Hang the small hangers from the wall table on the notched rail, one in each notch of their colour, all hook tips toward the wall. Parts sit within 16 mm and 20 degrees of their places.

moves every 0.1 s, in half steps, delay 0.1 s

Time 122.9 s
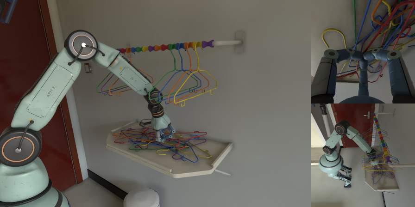C516 R505607469521596521549471582002t500491632i507505633m493505633e433493425

R501418494493472475500t500509494i489492490m511492490
R485412488493466479500i488492489m512492489
R465418475490464487500t500510493i487491488m513491488
R446432467486462496500
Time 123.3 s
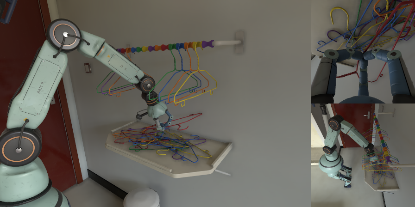C516 R503589467531592522525469592002t500491632i507505633m494505633e422484420

R430452466485460506500
R420464467483460510500t500511492i486490487m514490487
R415472469481462510500
R411474470479464509500t500512491i485490485m515489485
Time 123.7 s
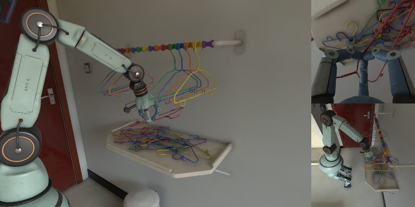C516 R487579460523595519497481598001t500491632i506505633m494505633e409477412

R409476474477464507500
R407476473477464505500t500513490i484489484m516489484
R405476473477468503500
R409476474479470503500t500514490i483488483m517488483
